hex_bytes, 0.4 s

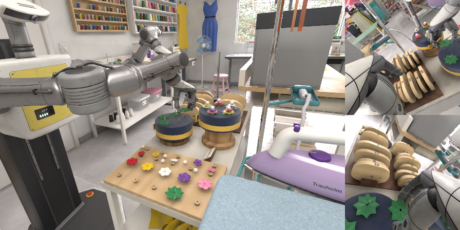R 40 301 798, -1 100 0, 85 1 53, 47, tips 13 19 134, 26 81 135, 7 82 136, -11 46 61. L -40 183 1060, 0 100 0, -93 0 37, 104, tips 9 10 133, 25 -112 135, 6 -113 135, -11 -113 131. Base. Camera 452, -2 38 92, 100 5 0

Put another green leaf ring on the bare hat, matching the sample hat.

8158148587F57E9774B1A800800800800800800800800800800800800800800800800800800000800800800800800800800800800800800800800800800
